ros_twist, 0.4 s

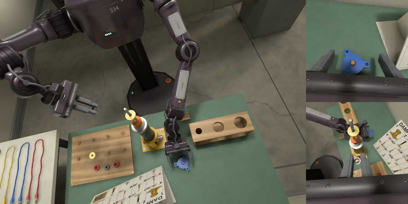R 512 -139 1222, 21 53 -82, 93 -37 0, 14. L 722 80 767, 76 -7 -65, -10 -99 0, 96. Base. Camera 820 118 1745, -44 -8 -89, 25 94 -21

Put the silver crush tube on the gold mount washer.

right_twist: {linear: {x: 0.045, y: 0.180, z: 0.044}, angular: {x: 0.00, y: 0.00, z: 0.02}}
right_gripper: {position: 0.000}
left_twist: {linear: {x: 0.000, y: 0.001, z: 0.000}, angular: {x: 0.00, y: 0.00, z: 0.00}}
left_gripper: {position: 0.096}
cmd_vel: {linear: {x: 0.000, y: 0.000}, angular: {z: 0.000}}
